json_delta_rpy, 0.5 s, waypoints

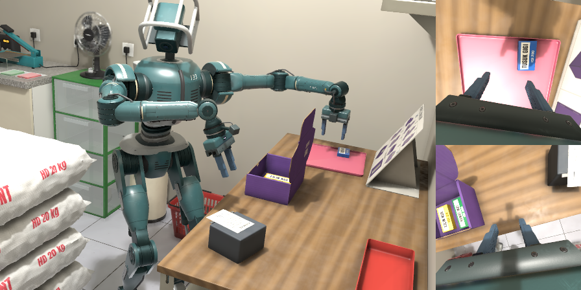R 561 -28 973, 29 29 -91, 52 -85 -10, 45. L 323 659 943, -8 14 -99, 86 50 0, 76. Base. Camera 1725 -811 1569, -79 50 -34, 51 86 8

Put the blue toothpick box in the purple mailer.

{"right": {"position": {"x": 0.1, "y": 0.0, "z": -0.2}}, "left": {"position": {"x": 9.4, "y": 72.4, "z": -13.3}, "rotation": {"roll": -0.7, "pitch": -0.8, "yaw": 13.5}}, "base": {"forward": 0.1, "left": 0.0, "turn_left": 0.0}}
